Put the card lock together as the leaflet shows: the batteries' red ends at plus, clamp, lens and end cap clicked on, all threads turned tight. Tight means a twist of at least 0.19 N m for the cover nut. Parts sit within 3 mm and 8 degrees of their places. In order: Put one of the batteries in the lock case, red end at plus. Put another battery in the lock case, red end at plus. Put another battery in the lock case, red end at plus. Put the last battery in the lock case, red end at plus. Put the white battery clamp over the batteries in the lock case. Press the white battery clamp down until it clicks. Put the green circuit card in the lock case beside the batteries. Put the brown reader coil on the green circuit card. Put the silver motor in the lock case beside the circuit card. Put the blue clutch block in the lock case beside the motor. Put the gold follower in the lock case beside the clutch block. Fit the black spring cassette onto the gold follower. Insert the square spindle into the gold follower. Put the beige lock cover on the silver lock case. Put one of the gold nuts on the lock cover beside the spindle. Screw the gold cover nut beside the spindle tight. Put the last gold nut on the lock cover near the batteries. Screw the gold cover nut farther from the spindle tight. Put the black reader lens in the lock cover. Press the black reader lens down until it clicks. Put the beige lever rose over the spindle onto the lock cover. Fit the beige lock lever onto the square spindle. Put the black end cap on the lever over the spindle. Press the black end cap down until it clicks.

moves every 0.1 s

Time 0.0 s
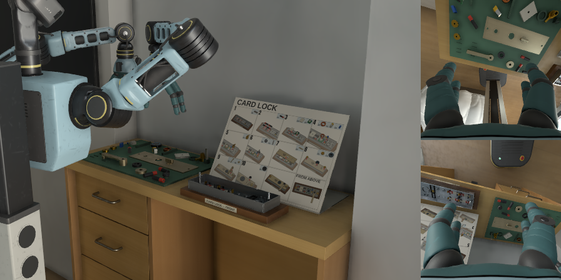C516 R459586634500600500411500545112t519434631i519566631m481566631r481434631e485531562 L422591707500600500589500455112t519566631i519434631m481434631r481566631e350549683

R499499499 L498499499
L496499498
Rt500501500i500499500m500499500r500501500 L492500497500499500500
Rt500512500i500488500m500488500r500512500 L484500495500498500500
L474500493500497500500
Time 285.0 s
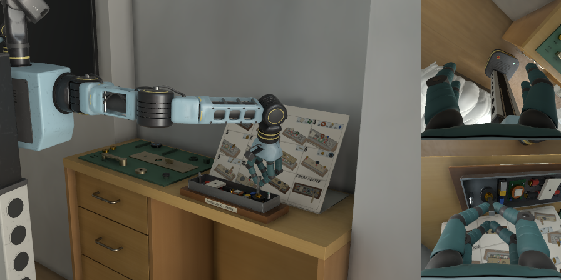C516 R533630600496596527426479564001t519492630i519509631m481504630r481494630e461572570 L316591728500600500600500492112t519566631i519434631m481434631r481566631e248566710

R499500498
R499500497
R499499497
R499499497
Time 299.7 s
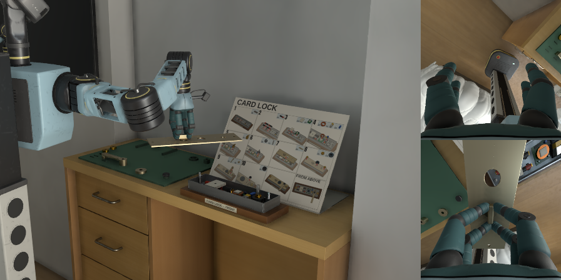C516 R475608633502600500527500404003t519491630i519510630m481505629r481496628e452571562 L316591728500600500600500492112t519566631i519434631m481434631r481566631e248566710

R536515442498558499500i502462472
R541522443498559499500i502462472
R541530449498554499500i502462472
R535536459499544498500i502462472e489499494
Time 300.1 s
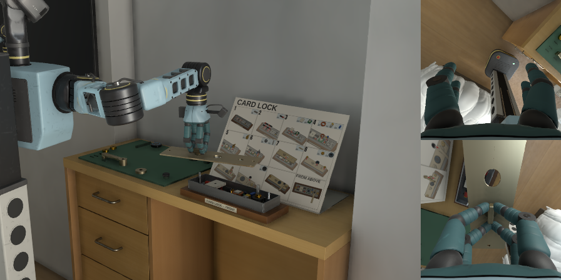C516 R488615615501600498464498407003t519491630i519510630m481505629r481496628e442566555 L316591728500600500600500492112t519566631i519434631m481434631r481566631e248566710

R525535471499530498500i502462472
R514529483499517498500i502462472
R506520492i502462472
R501512497i502462471
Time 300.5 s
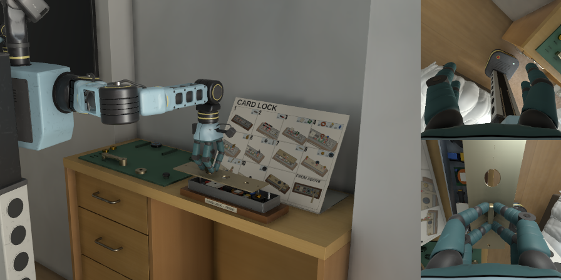C516 R495625608501600497440498420003t519491630i519510630m481505629r481496628e441567555 L316591728500600500600500492112t519566631i519434631m481434631r481566631e248566710

R500507499i502462471
R499504499500501499500i502462471
Ri503462471
R499501499i503462471
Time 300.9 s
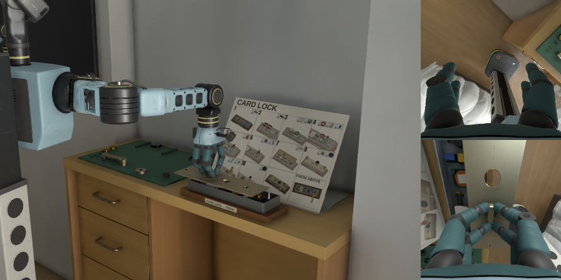C516 R495627608502600497439499420003t519491630i519510630m481505629r481496628e441567555 L316591728500600500600500492112t519566631i519434631m481434631r481566631e248566710

Ri503462471
Ri503462471
Ri503462471
Ri503462471
Ri503462471
R499499500499500500500i503462471
Ri503462471
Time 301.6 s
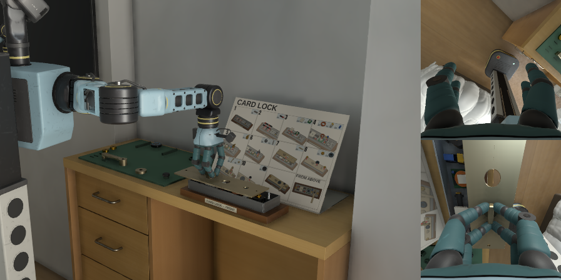C516 R495628607502600497439499421003t519491630i519510630m481505629r481496628e441567555 L316591728500600500600500492112t519566631i519434631m481434631r481566631e248566710

Ri503462471
R500499501i503462471
R503499505i503462471
R507499510i503462471
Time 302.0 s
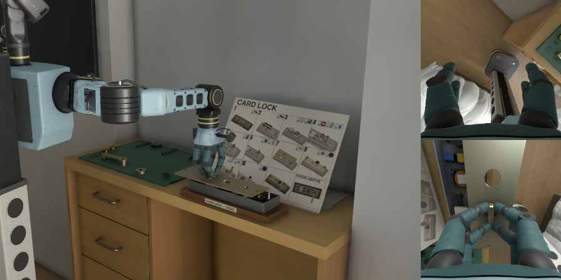C516 R495628608502600496439498421003t519491630i519510630m481505629r481496628e441567555 L316591728500600500600500492112t519566631i519434631m481434631r481566631e248566710

R513499518i503462471
R517499523i503462471
R518500526500500499500i503462471
R517500525i503462470
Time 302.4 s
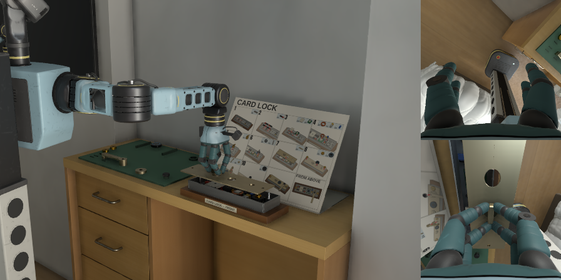C516 R500628615501600496439498421003t519491630i519510630m481505629r481496628e449567560 L316591728500600500600500492112t519566631i519434631m481434631r481566631e248566710

R514499521i503462470
R511499516i503462470
R506502509i503462470e509506507
R503505504i503462470e504505503
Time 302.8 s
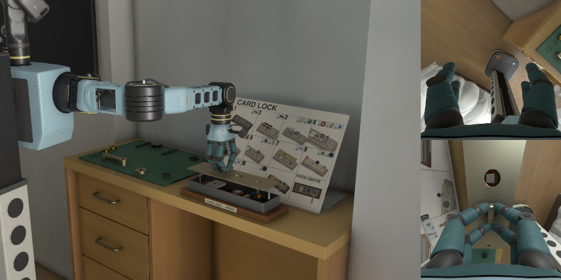C516 R504628621502600496439498421003t519491630i519510630m481505629r481496628e454568564 L316591728500600500600500492112t519566631i519434631m481434631r481566631e248566710

R500507501i503462470
R499508499i503462470
R499507499i503462470
R499506499i504462470
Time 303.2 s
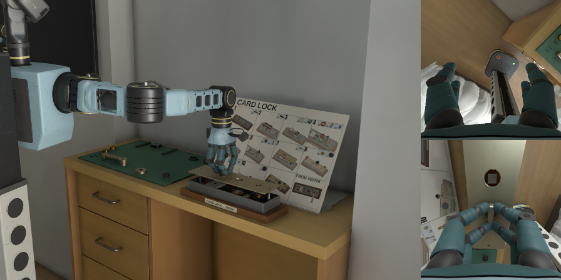C516 R505631621502600496439498421003t519491630i519510630m481505629r481496628e455569564 L316591728500600500600500492112t519566631i519434631m481434631r481566631e248566710

R499505500i504462470
Ri504462470
R498502499i504462470
R499502499i504462470
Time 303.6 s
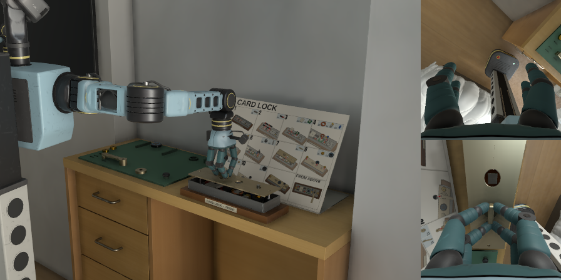C516 R505633621502600496439498421003t519491630i519510630m481505629r481496628e455569565 L316591728500600500600500492112t519566631i519434631m481434631r481566631e248566710

R499503499i504462470
R499503500i504462470
R499502500i504462470
Ri504462470
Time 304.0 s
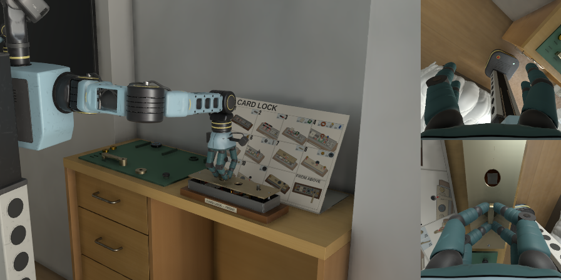C516 R505634621502600496439498421003t519491630i519510630m481505629r481496628e455569565 L316591728500600500600500492112t519566631i519434631m481434631r481566631e248566710

Ri504462470
Ri504462470
Rt498523487i504462470
Ri504462470
Ri504462470
Ri504462470
R498498500i504462470
Ri504462470
Ri504462470
Ri504462470
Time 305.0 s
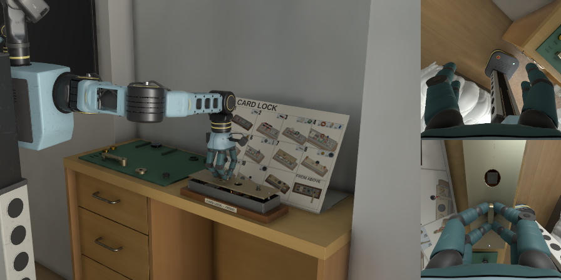C516 R504635621502600496439498421003t519491630i519510630m481505629r481496628e455568565 L316591728500600500600500492112t519566631i519434631m481434631r481566631e248566710

Ri504462470
Ri504462470
Ri504462470
R499500499i504462470
R499502498500500500500i504462470
R499504497500501501500i504462470
R499505497501501501500i504462470
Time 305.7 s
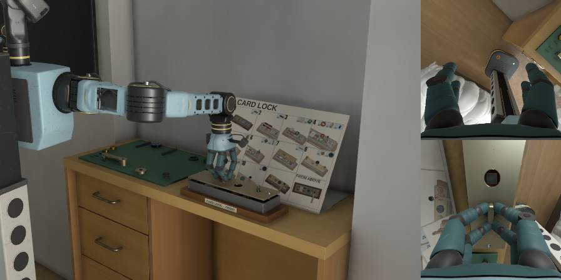C516 R504636621501600496439498421003t519491630i519510630m481505629r481496628e455568565 L316591728500600500600500492112t519566631i519434631m481434631r481566631e248566710

R499504498i504462470
Ri504462470
R498501500500500500500i504462470
R497500501i504462470
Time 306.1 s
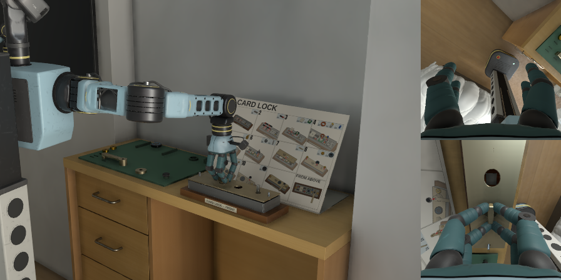C516 R504637621501600497438498421003t519491630i519510630m481505629r481496628e455568565 L316591728500600500600500492112t519566631i519434631m481434631r481566631e248566710

Ri504462470
R499499500i504462470
R500498499i504462470
R501498498i504462470
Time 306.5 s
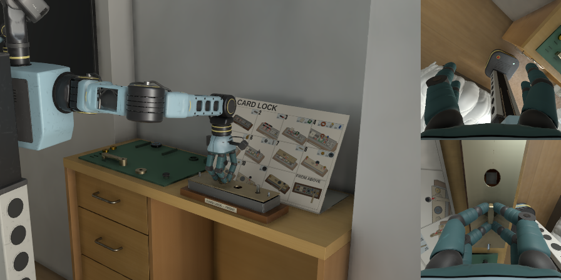C516 R504637621501600497439498421003t519491630i519510630m481505629r481496628e455568565 L316591728500600500600500492112t519566631i519434631m481434631r481566631e248566710

Ri504462470
R500499500i504462470
R498499501i504462470
R498499502i504462470
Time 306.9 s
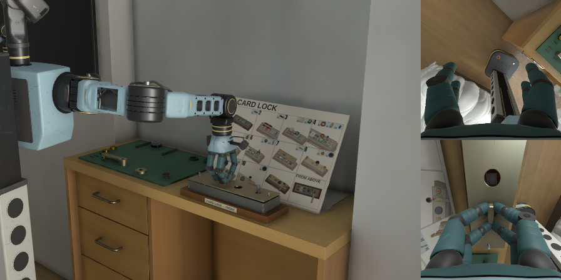C516 R504637621501600497438498421003t519491630i519510630m481505629r481496628e455568565 L316591728500600500600500492112t519566631i519434631m481434631r481566631e248566710

Ri504462469
R499499500i504462469
R500499499i504462469
R501499498i504462470
R501499499i504462470
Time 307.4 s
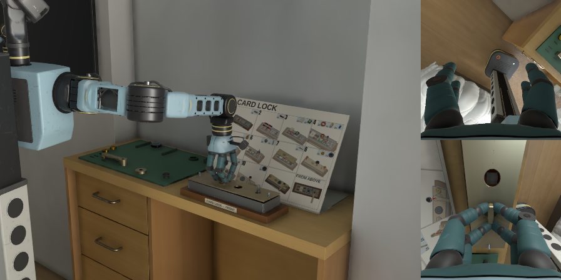C516 R505637621501600497438498421003t519491630i519510630m481505629r481496628e455568565 L316591728500600500600500492112t519566631i519434631m481434631r481566631e248566710

R499500500i504462470
R498500501499500499500i504462470
R498500501i504462470
Ri504462470
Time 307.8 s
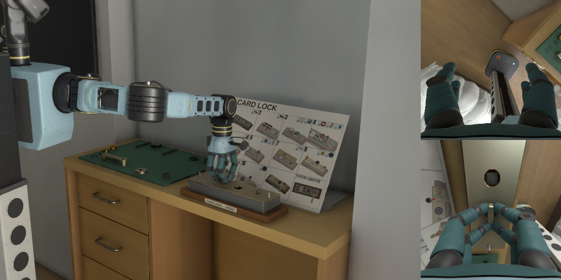C516 R505637621501600496438498421003t519491630i519510630m481505629r481496628e456568565 L316591728500600500600500492112t519566631i519434631m481434631r481566631e248566710

Ri504462469
Ri504462469
Ri504462469
Ri505462469
Ri505462469
R499500500t499518491i502469479m500475483r500524483
Rt500506498i502488495m500491496r500509496
Rt500499500i500501500m500501500r500499500
Rt500497500i500503500m500503500r500497500
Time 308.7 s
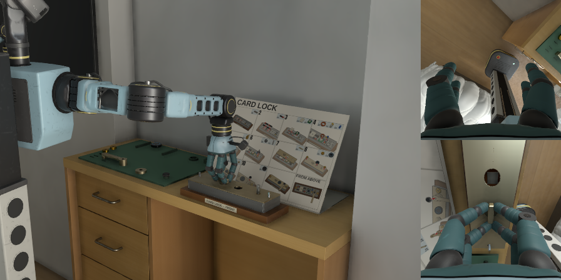C516 R504637621502600496438498421007t519489631i519512631m481507630r481495629e456568565 L316591728500600500600500492112t519566631i519434631m481434631r481566631e248566710

Rt500496500i500504500m500504500r500495500
Rr500496500
hold
Ri500500499r500498500
R499499499
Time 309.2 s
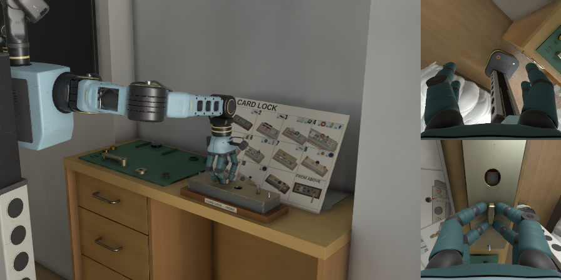C516 R505638621502600496439498421013t519486631i519515630m481510629r481490629e456568565 L316591728500600500600500492112t519566631i519434631m481434631r481566631e248566710

R499495499r500499500
R499490499
R499482500r500501500
R499476501r500501500
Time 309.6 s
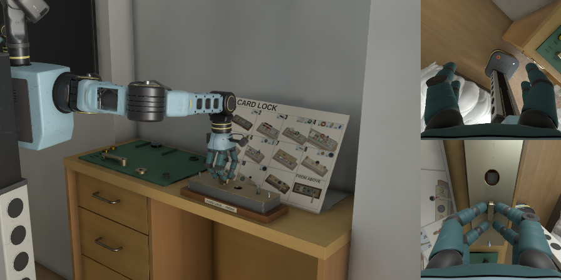C516 R505634621502600496438498421013t519486631i519514630m481511629r481490629e455568565 L316591728500600500600500492112t519566631i519434631m481434631r481566631e248566710

R499479501t500499500i500501501m500502501r500498501
R499486500m500504501r500496501
Rt500498500i500502501m500505501r500495502
Rm500504501r500495501
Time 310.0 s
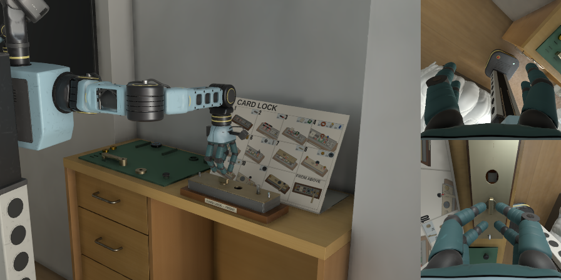C516 R504630621502600496438498421015t519485631i519516631m481514630r481487630e455568565 L316591728500600500600500492112t519566631i519434631m481434631r481566631e248566710

hold
Rm500502501r500498501
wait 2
R489499511500496500500t500502500i500497499m500496499r500503499e503504503
R479500524500492500500t500505498i500491497m500491497r500508497
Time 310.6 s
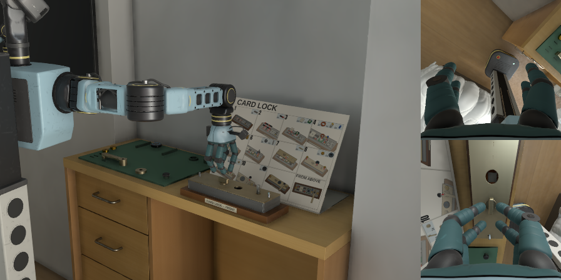C516 R504630622502600496439498421016t519484631i519516631m481516631r481484631e455568565 L316591728500600500600500492112t519566631i519434631m481434631r481566631e248566710

R465500541500486500500t500501500i500497499m500496499r500504499
R457500552501482500500i500501501m500502501r500499501
R451501558501480500500
R449501561501479501500m500504501
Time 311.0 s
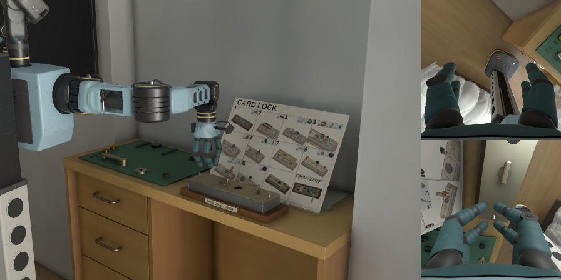C516 R492630637503600496454498411012t519485631i519513630m481513631r481487631e460569569 L316591728500600500600500492112t519566631i519434631m481434631r481566631e248566710

R447501561501479501500
R447501561501478501500
R447501561501478501500
R448501562501478501500
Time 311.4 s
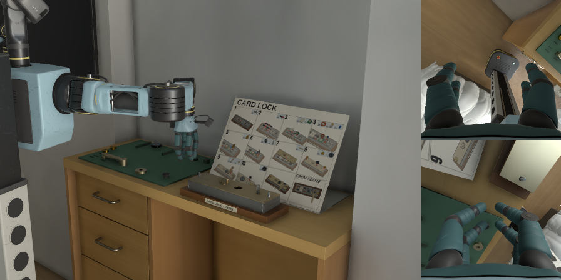C516 R475630657503600497477498403013t519485631i519514631m481515631r481486631e469572582 L316591728500600500600500492112t519566631i519434631m481434631r481566631e248566710

R448502562501479501500e526513564
R448502562501479501500e521511569
R448502561501479501500e515508573
R447502561501479501500
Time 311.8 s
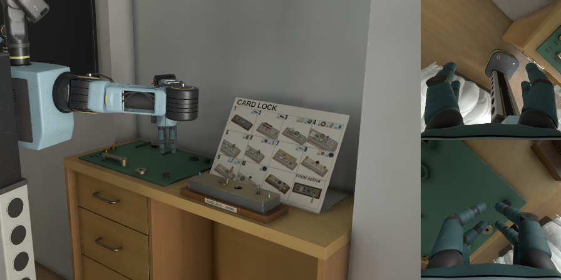C516 R458631677503600498501498400013t519485631i519514631m481515631r481485631e476576605 L316591728500600500600500492112t519566631i519434631m481434631r481566631e248566710

R448502561501478501500
R448502562501478501500
R448502562501478501500
R448503562501479501500
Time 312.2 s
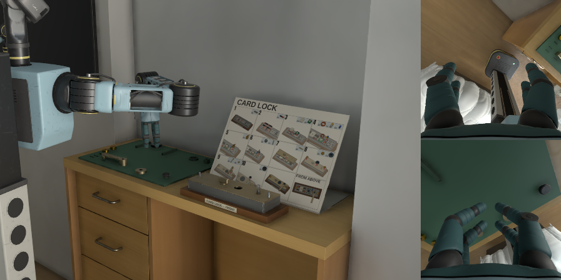C516 R441632698503600498525497403013t519485631i519515631m481515631r481485631e475579631 L316591728500600500600500492112t519566631i519434631m481434631r481566631e248566710

R448503561502479501500
R448504561502479501500
R448504561502479501500
R449505561501479501500
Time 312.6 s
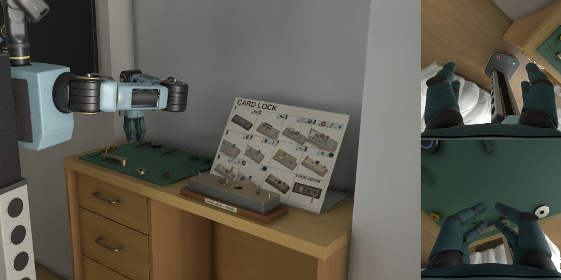C516 R424633718502600499547498412013t519485631i519515631m481515631r481485631e465581654 L316591728500600500600500492112t519566631i519434631m481434631r481566631e248566710

R449506561501479501500
R450507560502479501500
R455508554502481501500
R462508545502484501500
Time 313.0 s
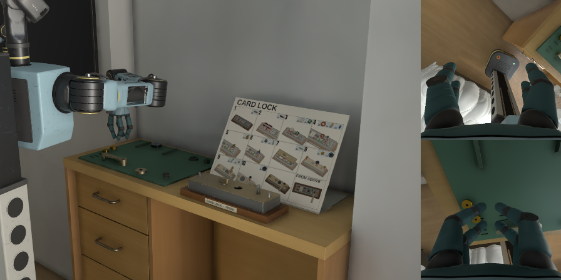C516 R408636737501600498566498425014t519485631i519515631m481515631r481485631e446581672 L316591728500600500600500492112t519566631i519434631m481434631r481566631e248566710

R473508532502488501500
R484508520502492500500
R493508510502496500500
R498507504
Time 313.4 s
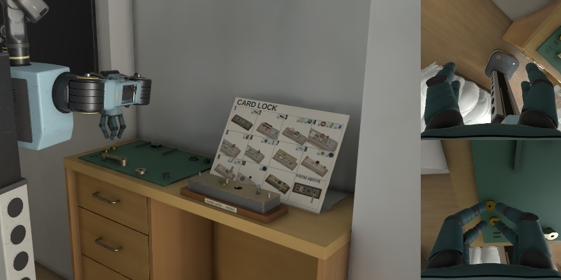C516 R400638746500600499574499433014t519485631i519515631m481515631r481485631e435581678 L316591728500600500600500492112t519566631i519434631m481434631r481566631e248566710

hold
R501503499
R501501499
hold
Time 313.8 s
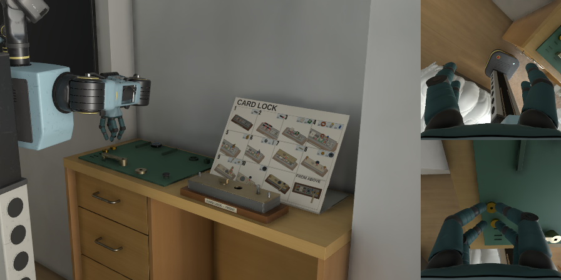C516 R400640747500600500574499433014t519485631i519515631m481515631r481485631e434582678 L316591728500600500600500492112t519566631i519434631m481434631r481566631e248566710

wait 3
R501499498
R502499498
hold
hold
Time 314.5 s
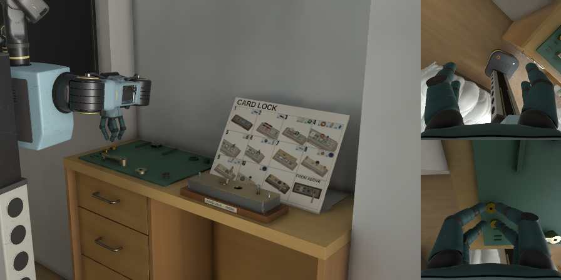C516 R401640747500600500574500433014t519485631i519515631m481515631r481485631e435582678 L316591728500600500600500492112t519566631i519434631m481434631r481566631e248566710

hold
R500508498
R500516497
R500522497
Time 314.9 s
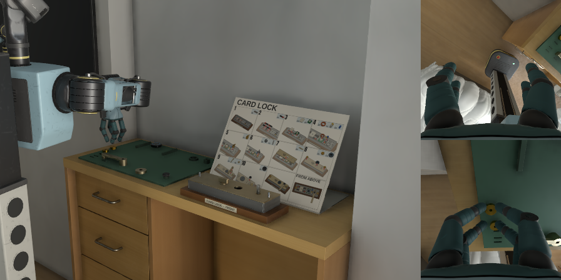C516 R401643746500600500574500433014t519485631i519515631m481515631r481485631e435583678 L316591728500600500600500492112t519566631i519434631m481434631r481566631e248566710

R500521497
R500517498
R500513499
R500509498
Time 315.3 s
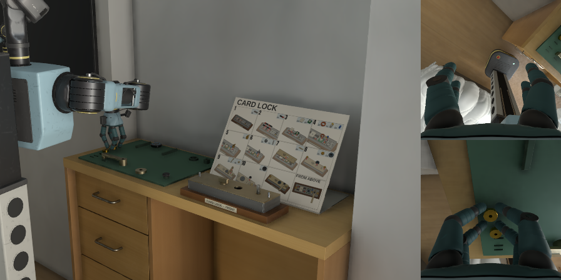C516 R400649746500600500574499433014t519485631i519515631m481515631r481485631e434586678 L316591728500600500600500492112t519566631i519434631m481434631r481566631e248566710

R500505498
hold
hold
R500500499t500504500i500495500m500495500r500505500
hold
